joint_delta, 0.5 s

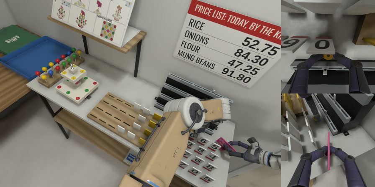R joints 99 17 -129 84 -10 5 -170, 518 -22 911, 30 63 -72, 90 -43 0, 0, tips 0 -7 145, 0 8 146. L joints 99 1 -127 57 -58 17 65, 536 156 879, 17 1 -99, -5 100 0, 24, tips 0 21 146, 0 -19 146. Torso joints 508. Base. Camera 34 302 1617, 60 21 -77, 46 -88 12

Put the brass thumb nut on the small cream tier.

R670571517694435499583501t500511495i500483492 L637551592664391514563485t500487495i500519493 T498 B500500500
